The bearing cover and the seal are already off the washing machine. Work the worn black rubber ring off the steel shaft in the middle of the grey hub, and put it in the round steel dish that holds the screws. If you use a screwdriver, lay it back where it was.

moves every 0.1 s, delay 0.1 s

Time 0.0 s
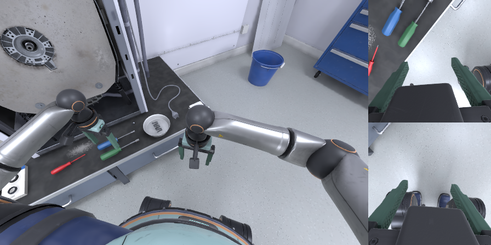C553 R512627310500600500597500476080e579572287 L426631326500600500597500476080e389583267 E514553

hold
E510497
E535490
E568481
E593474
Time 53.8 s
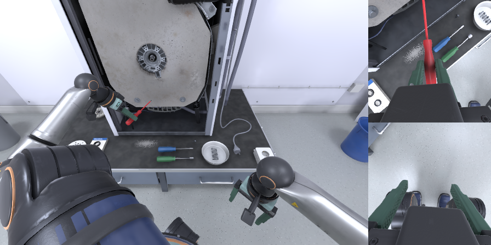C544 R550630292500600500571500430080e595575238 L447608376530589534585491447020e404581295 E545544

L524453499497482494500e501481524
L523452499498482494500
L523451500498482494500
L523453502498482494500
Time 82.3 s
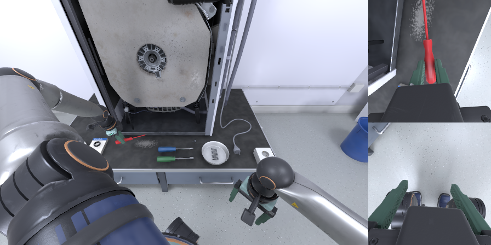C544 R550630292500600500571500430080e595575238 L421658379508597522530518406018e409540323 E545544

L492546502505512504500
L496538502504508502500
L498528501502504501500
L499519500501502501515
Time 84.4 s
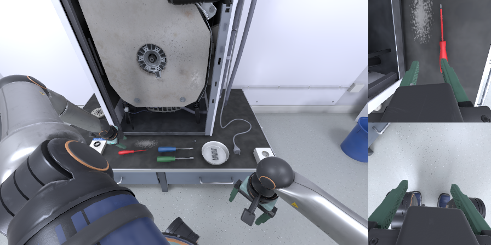C544 R550630292500600500571500430080e595575238 L421662382505592539512538408040e410544324 E545544

L505486502505500500500
L505486502505500500500
L504486502505500500500
L509478504507500501500
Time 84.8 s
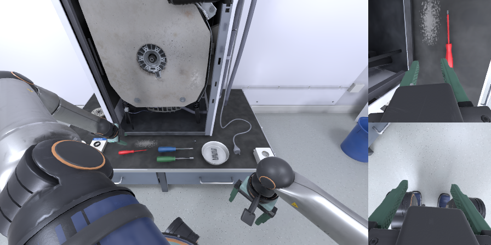C544 R550630292500600500571500430080e595575238 L424656383505589546512545412040e408541321 E545544

L516464507512500502500
L522455508515500502500
L524453509516500502500
L525452510517500502500
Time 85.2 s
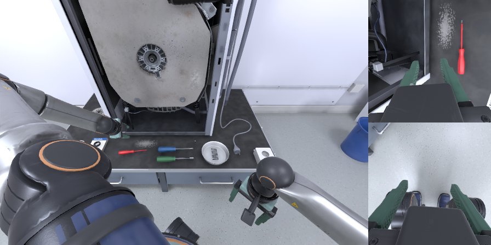C544 R550630292500600500571500430080e595575238 L430642385503580560510559420040e403536315 E545544

L525452509517500501500
L526452509517500501500
L526453510516500502500
L526452510516500502500
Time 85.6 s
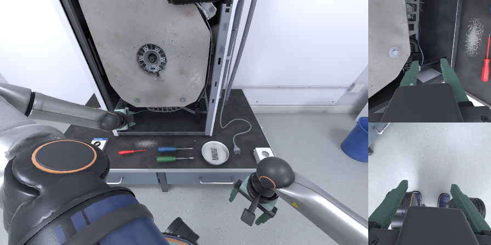C544 R550630292500600500571500430080e595575238 L441621390501563578509577437040e400534310 E545544

L526452509517500502500
L526452509517500502500
L526452510516500502500
L524451513517500502500e503509508
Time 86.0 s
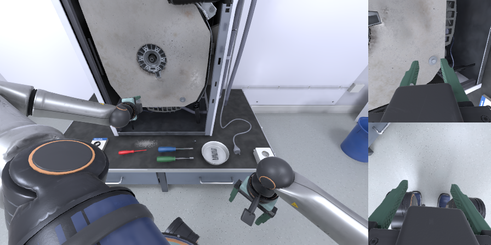C544 R550630292500600500571500430080e595575238 L453600394499542591506591458040e401535311 E545544

L523451515517500502500
L520452518516500502500
L517453522516500502500
L511460524515500502500
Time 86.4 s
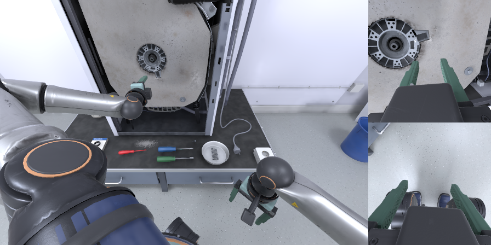C544 R550630292500600500571500430080e595575238 L462578400498519598503598481040e403539315 E545544

L506469523513501502500
L502481517508501501500
L501492508
L500498501501500500500
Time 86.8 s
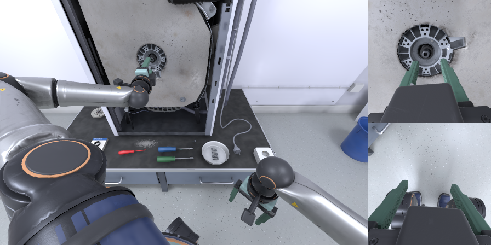C544 R550630292500600500571500430080e595575238 L466565410499501600500600499040e406541319 E545544

hold
hold
L500501500
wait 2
L500501500
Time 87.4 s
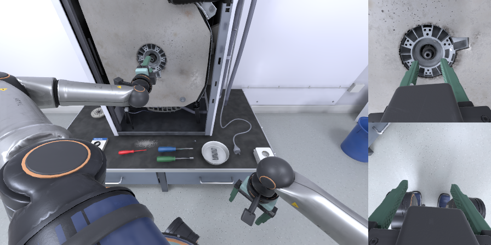C544 R550630292500600500571500430080e595575238 L466564410499500600500600500040e406541319 E545544

hold
hold
hold
L502499509
L504498517
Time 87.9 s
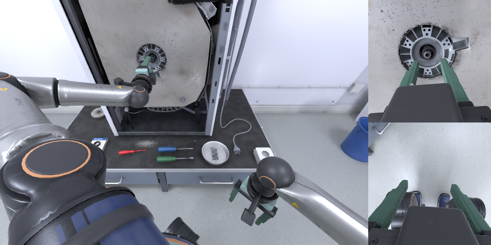C544 R550630292500600500571500430080e596575238 L466564412499500600500600500040e407541320 E545544

L504498522
L502498522500501500500
L501500518
L501500512
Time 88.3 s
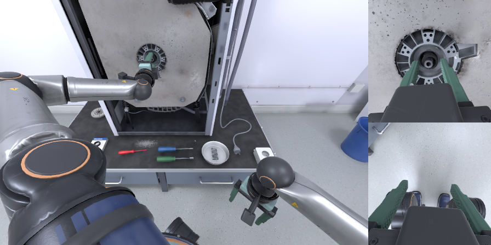C544 R550630292500600500571500430080e595575238 L467564420499500600500600500040e409543323 E545544

L501499506
hold
L499500500
hold
L500500500500500500497
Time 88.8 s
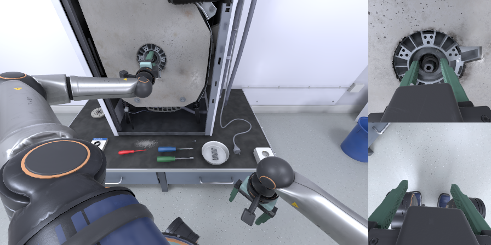C544 R550630292500600500571500430080e595575238 L467564422500500600500600500040e410543324 E545544

L500500500500500500496
L500499500
L500499500500500500497
hold
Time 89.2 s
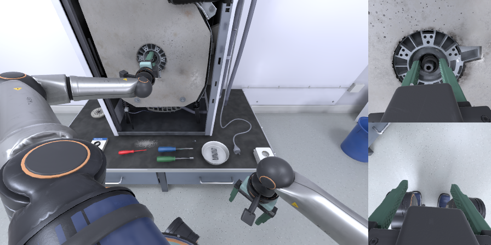C544 R550630292500600500571500430080e595575238 L467564422500500600500600500036e410543324 E545544

L500500500500500500497
hold
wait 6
L500499500
hold
